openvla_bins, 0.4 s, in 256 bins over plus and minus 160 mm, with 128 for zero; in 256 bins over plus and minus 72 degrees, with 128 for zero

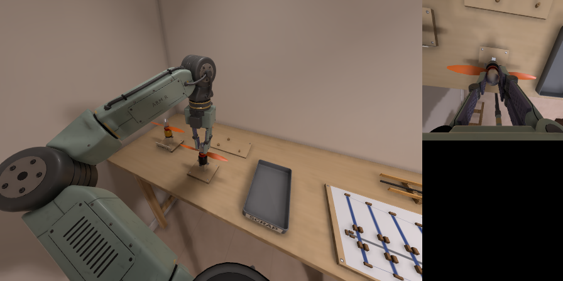R -32 17 508, 0 80 61, 94 20 -26, 23. Base. Head 18 37. Camera 462, 0 -80 -61

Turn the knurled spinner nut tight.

128 128 128 128 139 137 25 128 128 128 128 128
